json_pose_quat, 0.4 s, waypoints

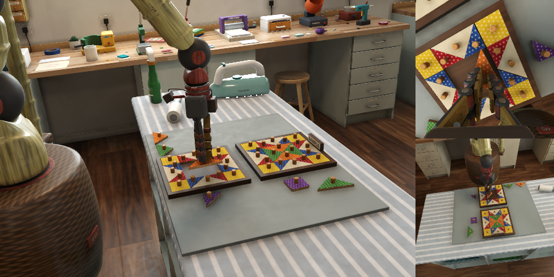R 457 211 77, 0 0 -100, 0 -100 0, 8. Base. Camera 684 -797 597, -19 89 -42, 98 17 -7
{"arm": {"position": [0.457, 0.211, 0.077], "rotation": [0.002, -1.000, 0.001, -0.001], "gripper": 0.008}, "base": [0.000, 0.000, 0.000]}

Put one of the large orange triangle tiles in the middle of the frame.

{"arm": {"position": [0.453, 0.203, 0.074], "rotation": [-0.003, -1.000, 0.010, -0.001], "gripper": 0.000}}
